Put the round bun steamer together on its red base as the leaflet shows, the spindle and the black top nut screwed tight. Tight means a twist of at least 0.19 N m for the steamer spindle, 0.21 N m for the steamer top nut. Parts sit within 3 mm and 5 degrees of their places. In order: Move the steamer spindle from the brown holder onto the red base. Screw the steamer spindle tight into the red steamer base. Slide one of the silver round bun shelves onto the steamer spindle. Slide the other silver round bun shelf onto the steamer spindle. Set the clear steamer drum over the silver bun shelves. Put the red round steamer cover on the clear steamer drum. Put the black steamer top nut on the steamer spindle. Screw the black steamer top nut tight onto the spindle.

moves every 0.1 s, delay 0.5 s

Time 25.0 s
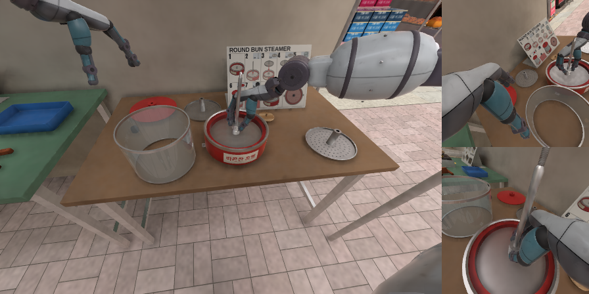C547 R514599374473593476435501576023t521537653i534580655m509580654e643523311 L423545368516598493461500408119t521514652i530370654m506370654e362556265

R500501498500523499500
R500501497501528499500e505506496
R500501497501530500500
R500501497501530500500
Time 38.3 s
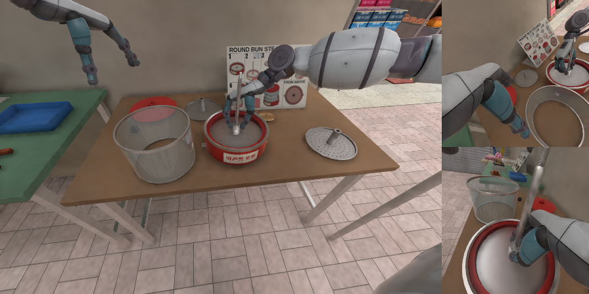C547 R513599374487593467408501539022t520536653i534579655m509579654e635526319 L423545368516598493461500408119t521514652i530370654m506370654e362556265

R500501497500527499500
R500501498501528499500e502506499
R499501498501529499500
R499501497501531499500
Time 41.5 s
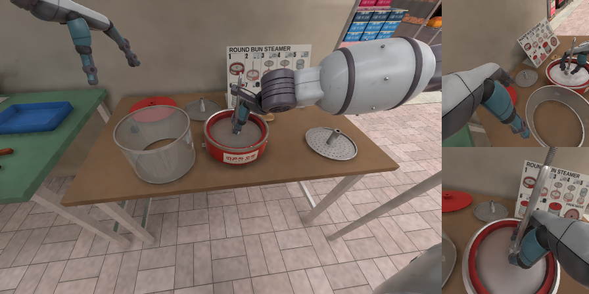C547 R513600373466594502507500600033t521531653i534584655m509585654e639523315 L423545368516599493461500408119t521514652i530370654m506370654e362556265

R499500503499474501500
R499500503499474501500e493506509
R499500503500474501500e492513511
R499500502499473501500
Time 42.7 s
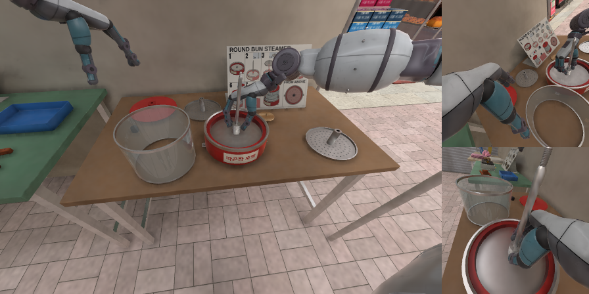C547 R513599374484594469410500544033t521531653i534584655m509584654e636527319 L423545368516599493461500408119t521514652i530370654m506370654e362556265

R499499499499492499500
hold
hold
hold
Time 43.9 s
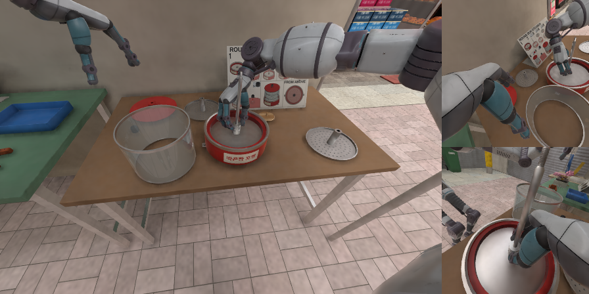C547 R512599374515594468409500458028t521533653i534582655m509582654e611528337 L424545368516598493461500408119t521514652i530370654m506370654e363556264

R504500499500539500500t502517496i499492498m500493498
R504500499500549500500
R504500498501548501500
R503501497501541501500i498491498e538498466
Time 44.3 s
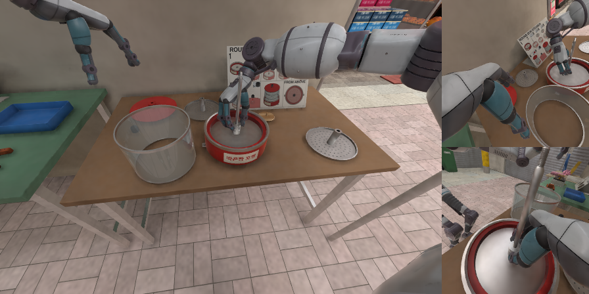C547 R512599374513593467408500462026t521534653i534580655m509580655e612528336 L423545368516598493461500408119t521514652i530370654m506370654e363556265

R502501497501537500500
R501501497500533500500
R501501497501529501500
R501501497501527501500
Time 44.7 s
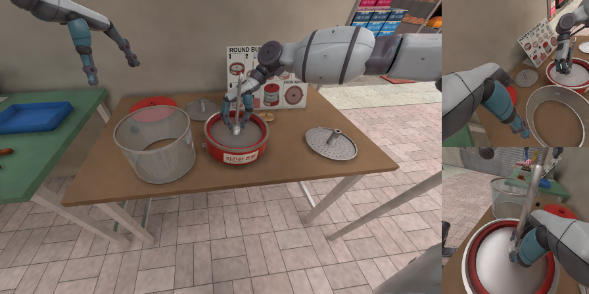C547 R513600374498593464400501510023t520536653i534580655m509579654e627528326 L423546368516598493461500408119t521514652i530370654m506370654e362556264

R500501497500526500500t505516496e510499489
R500502497500527500500
R500502497500528499500e504506496
R499501497501528499500
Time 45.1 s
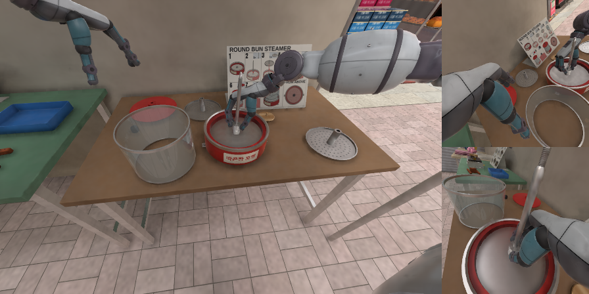C547 R513599374480594471419501559023t520536653i534579655m509579654e640525314 L423545368516598493461500408119t521514652i530370654m506370654e362556265

R499501497501528499500
R499501497501531500500
R499501497500536500500
R498501497500539499500e475493526
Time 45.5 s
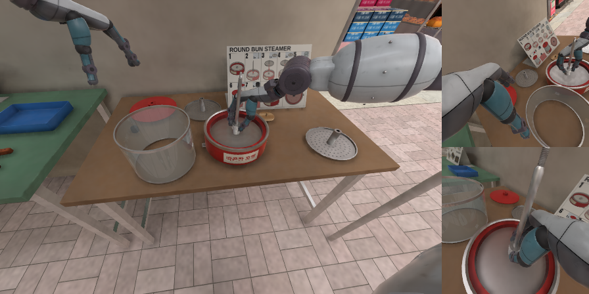C547 R514599373470593480446500584023t520536653i534579655m509579654e644524309 L423545368516598493461500408119t521514652i530370654m506370654e362556265

R497501497500543499500
R497501497500548498500
R496501497500548498500e436485548
R496500498500541498500e442490540
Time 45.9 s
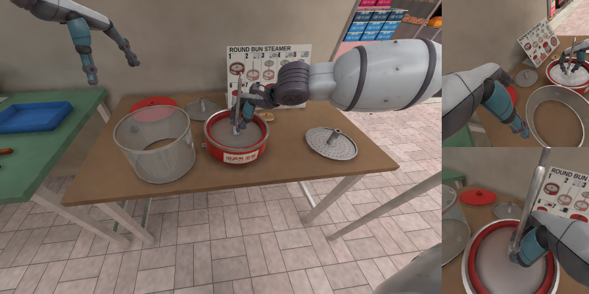C547 R514599373465593494484500599023t520536653i534580655m509579654e644525310 L423545368516598493461500408119t521514652i530370654m506370654e362556265

R497500499500529498500e454494528
R498500500500515498500
hold
R499500501500501499500
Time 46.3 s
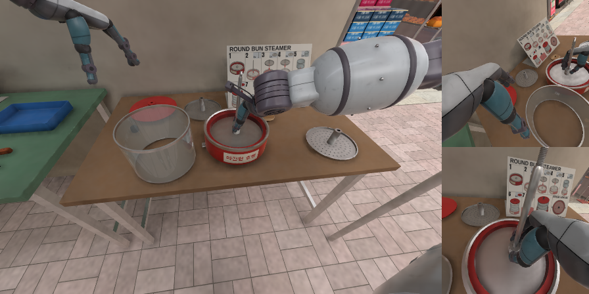C547 R513599372466593515542501591023t521536653i534580655m509579654e631521322 L424545368516599493461500408119t521514652i530370654m506370654e362556265

hold
Rt504513497i499493498m499495498
Rt502505499i500497499m500498499
R500501501500499500500t500499500i500501500m501500500
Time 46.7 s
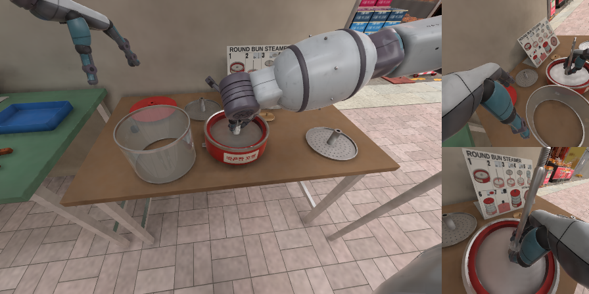C547 R513599372476593527576500565023t520536653i534579655m509579654e614518333 L424545368516598493461500408119t521514652i530370654m506370654e363556264

R500501501500497500500m501501500
R500500501500495500500t500499500i500501500m500501500
R500500501500487500500i500501500m500502500
R501501502500477500500t500498500i500503500m500503500
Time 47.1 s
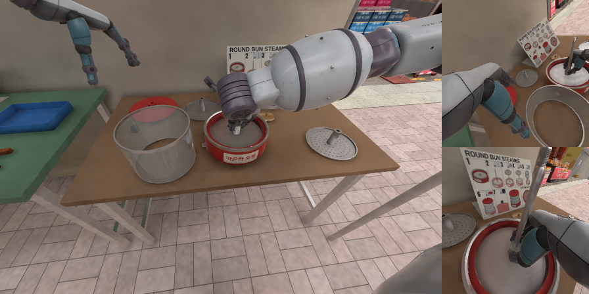C547 R513599372477593527577500564023t521536653i534580655m509579654e613518334 L423545368516598493461500408119t521514652i530370654m506370654e363556265

R502501503500464500500t500496500i500504500m500504500
R503500503500454501500e560516456
R503499503500452501500t501499500
R503499503500456502500
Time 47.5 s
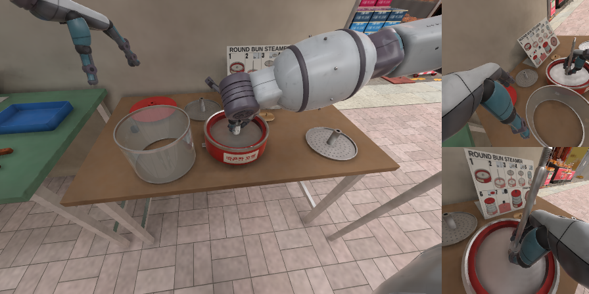C547 R513599372476593526573500568027t520533653i534581655m509581654e615518333 L423545368516598493461500408119t521514652i530370654m506370654e363556265

R500499503500459502500
R500500503500464502500
R500499503500469502500i500499499
R501499503500472502500
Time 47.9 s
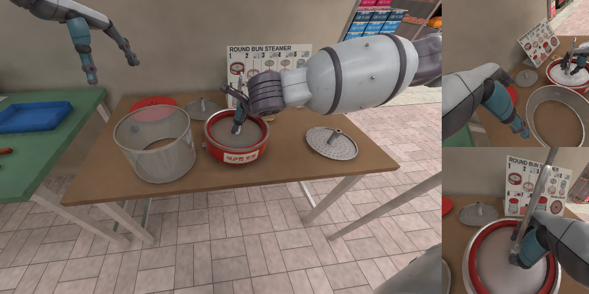C547 R513599372467594510529500596035t520530653i534585655m509585654e631520322 L424545368516598493461500408119t521514652i530370654m506370654e363555265

R500499503499473502500
R499499503499474501500
R499499503500474501500
R499500502500474501500e491503510
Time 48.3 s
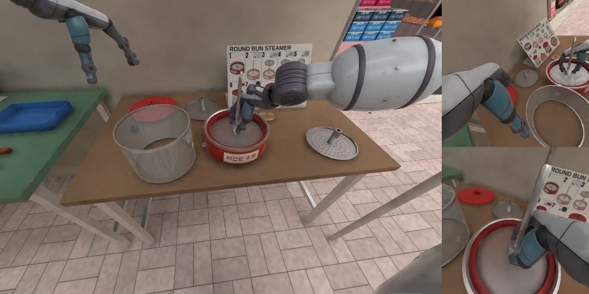C547 R513599372467594493481500598034t521531653i534585655m509585654e643524310 L424544368516598493461500408119t521514652i530370654m506370654e363556265

R499500502499474501500e491511512
R499500502499473501500
R498500502499469500500
R497499502499465500500e475509525 Le500501500
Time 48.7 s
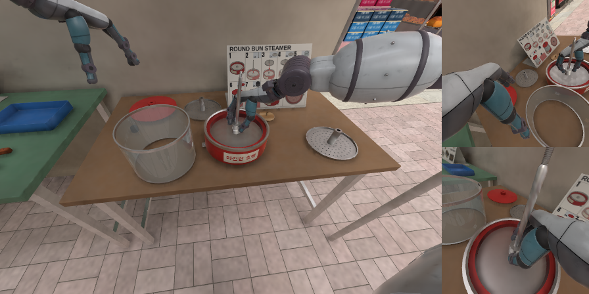C547 R513599373472594480442500581034t521531653i534584654m509585654e644522309 L424545368516599493461500408119t521514652i530370654m506370654e363555265

R496499502499462501500
R496500502499455501500
R495499501499449500500
R494499500499453500500
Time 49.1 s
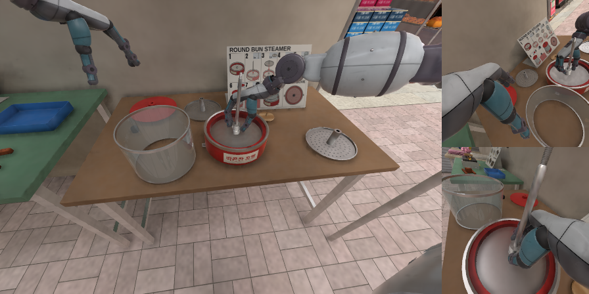C547 R513600374481594471416500554034t521531653i534584654m509585654e640526314 L423545368516599493461500408119t521514652i530370654m506370654e362556265

R495500500499463499500
R498500500499479499500
hold
hold
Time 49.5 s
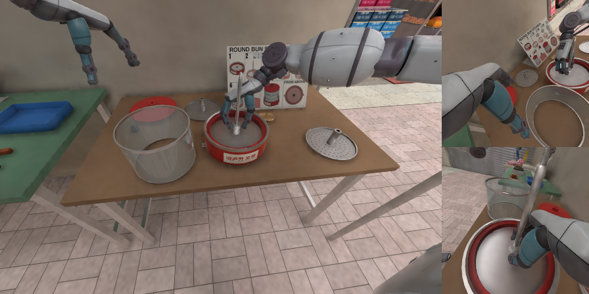C547 R513600374499594465400499500034t521531653i534584654m509585654e628528325 L423545368516599493461500408119t521514652i530370654m506370654e362556265

R501500500500499499500
R500500500
hold
Rt500504500i500498500m500497500
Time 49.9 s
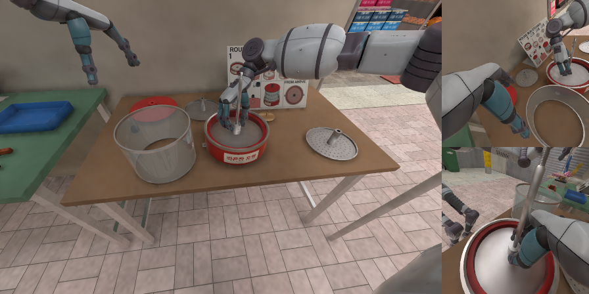C547 R512600374514594468409499458034t521531653i534584654m509585654e612529336 L424545368516598493461500408119t521514652i530370654m506370654e363556264

R500500500500501500500t500505500i500497500m500495500
Rt500505500i500497500
R500500500500502500500t500504500i500496500m500495500
R500500500500502500500t501500500i500501500m500499500
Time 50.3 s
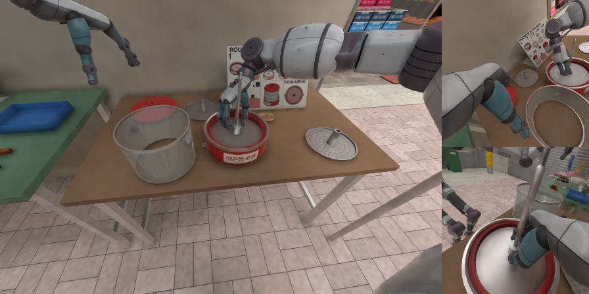C547 R513600374515594468410500457034t521531653i534584654m509585654e611529337 L424545368516598493461500408119t521514652i530370654m506370654e363556265

R501500500500503500500t501506499i499499500m500498499
R501500500500509500500t501513497i499496499m499495498
R502500500500519500500t501515496i499494498m499494497
R503500500500532500500t501511497i499496499m499495498e539502476
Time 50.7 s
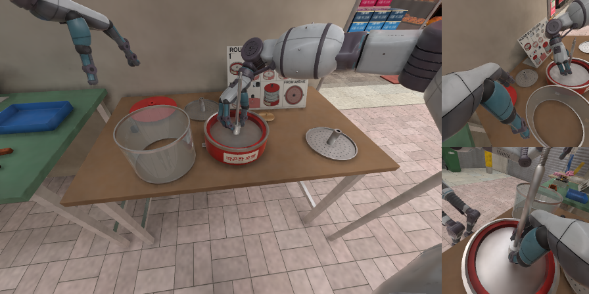C547 R512600374515594468409500458027t521535653i534582654m509581655e611528337 L423545368516598493461500408119t521514652i530370654m506370654e363556265

R504500499500545500500t501512497i499495499m500495498
R504500498500550500500t502513497i499494499m500494499
R504500498501545501500t502515496m500493498
R503501498501539501500t502516495i499493498
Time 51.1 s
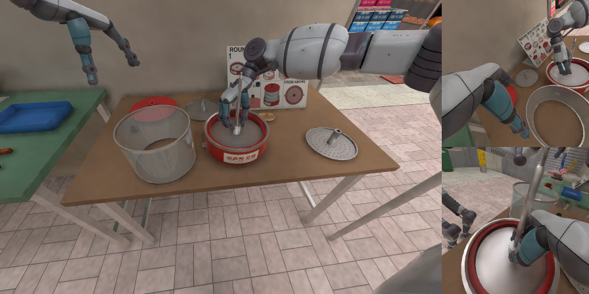C547 R513600374512593467406500467024t521536653i534581654m509580654e613528335 L423545368516598493461500408119t521514652i530370654m506370654e363556264

R502501497501535500500m500492497
R501501497501531500500
R501501497501528500500t502516496e515498484
R501501497500526500500
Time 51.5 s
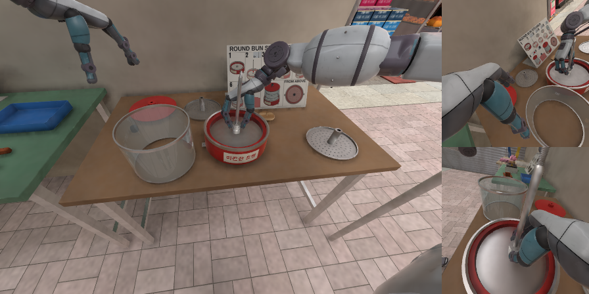C547 R513599374492593465403501526024t521536653i533581654m509580654e629527324 L424544368516598493461500408119t521514652i530370654m506370654e362556265

R500501497500526500500
R500501497501527500500e506502493
R500501497501528499500
R500501497501528499500
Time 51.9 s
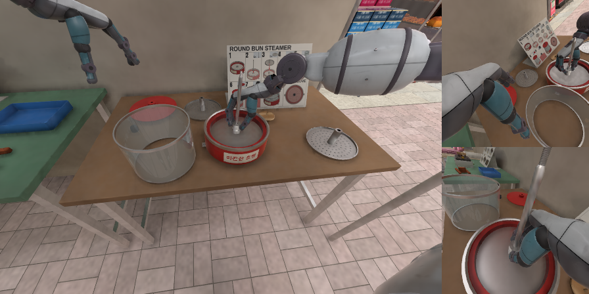C547 R514599373477594474426500567023t520536653i533580654m509579654e641524313 L424544368516598493461500408119t521514652i530370654m506370654e363556265

R499501497500529499500e494502507
R499501497500533499500
R499501497501538499500
R498500497501542499500
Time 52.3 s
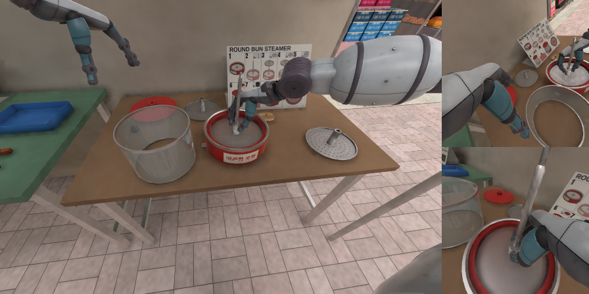C547 R514599373468593484455500589023t520537653i533580654m509580654e645524309 L423545368516598493461500408119t521514652i530370654m506370654e363556265

R498500497500546499500e453489541
R497500497500549499500
R497500498500544498500
R497500498501536497500
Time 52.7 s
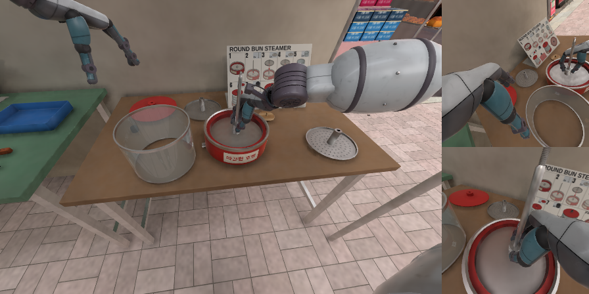C547 R514599372464593498497501600023t520537653i533581654m509580654e643525310 L424545368516599493461500408119t521514652i530370654m506370654e362556265

R498500499500522497500
R499500500500510498500
hold
hold
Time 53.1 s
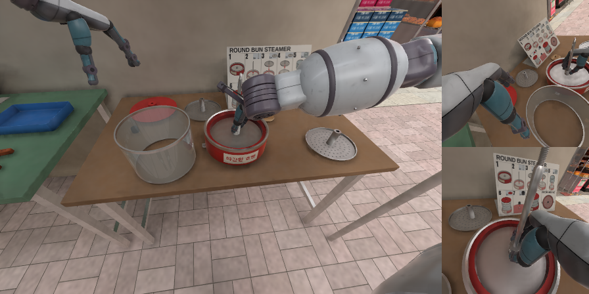C547 R513600372469593520557501582023t521537653i533581654m509580654e628522325 L423546368516599493461500408119t521514652i530370654m506370654e362556265

hold
R500500501500499500500t501509498i500496499m500496499
Rt500501500i500499500m500499500
R501500501500497500500t500499500i500501500m500501500
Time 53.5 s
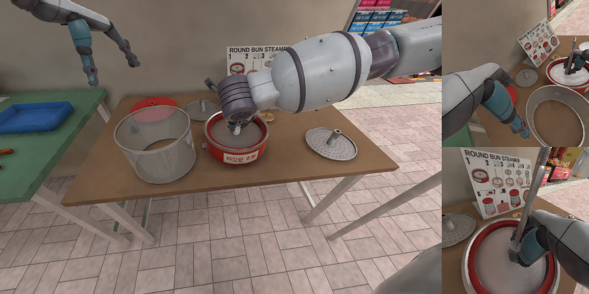C547 R513600372477593528577500564023t521537653i533581654m509580654e614519334 L423546368516598493461500408119t521514652i530370654m506370654e363556265

R500500501500495500500
R501500501500486500500t500500499i500501500m500501500
R501500502500476500500t500500499i500502500m500502500e533507480
R503500502500463501500t500497500i500503500m500503500
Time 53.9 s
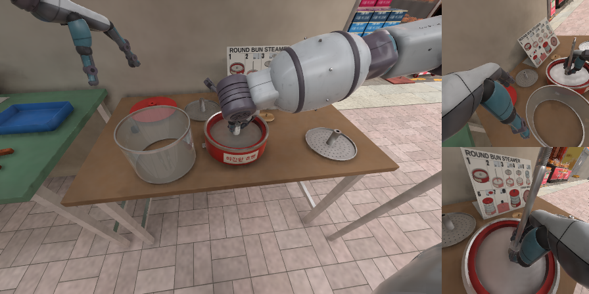C547 R513600372477593527576500565024t521536653i534581654m509580654e613519334 L423546368516598493461500408119t521514652i530370654m506370654e363556265

R503501503500454501500i500502500
R503500503500452501500i499500500
R502499503500456502500i500499500m500501500e543516461
R501499503500459502500
